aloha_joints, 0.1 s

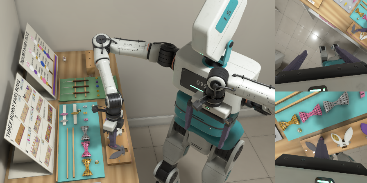R joints 100 62 -120 120 -99 66 128, 392 -274 38, 6 2 -100, -94 -35 -6, 0. L joints 134 37 -97 108 129 -98 71, 347 136 358, 0 0 -100, 0 -100 0, 128. Torso joints 362. Base. Camera 1140 437 1235, -60 -47 -65, -64 77 4
[2.338, 0.645, -1.701, 1.888, 2.256, -1.702, 1.248, 1.00, 1.741, 1.076, -2.093, 2.087, -1.730, 1.160, 2.243, 0.00, 0.362, 0.000, 0.000, 0.000]

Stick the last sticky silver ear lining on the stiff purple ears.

[2.338, 0.645, -1.701, 1.888, 2.256, -1.702, 1.248, 1.00, 1.778, 1.090, -2.069, 2.069, -1.656, 1.219, 2.170, 0.23, 0.362, 0.000, 0.000, 0.000]
